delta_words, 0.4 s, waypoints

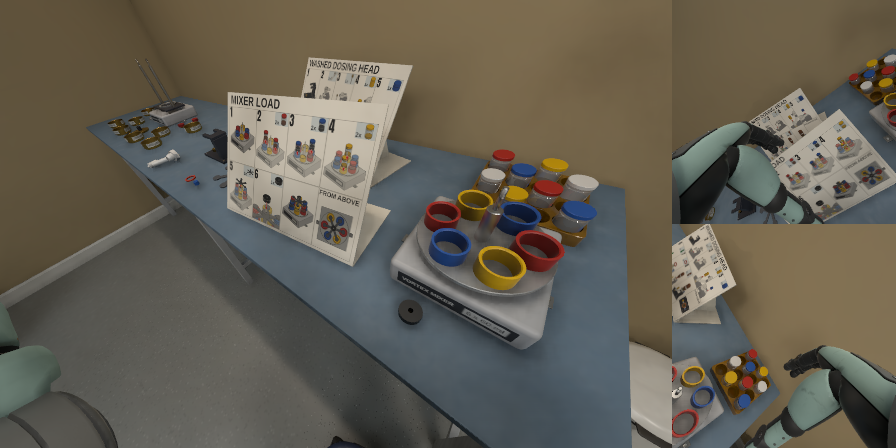R 293 -40 196, 0 100 0, 38 0 92, 81, tips 13 -10 103, 18 89 104, 3 90 105. L -127 -60 286, 0 100 0, -38 0 -92, 81, tips 13 10 103, 18 -89 104, 3 -90 105. Base. Head 24 28. Camera 393, -9 70 71, 99 12 0

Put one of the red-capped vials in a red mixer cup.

R right 7 near 5 tipaway 0 L right 7 up 3 near 5 tipaway 0 B517538497
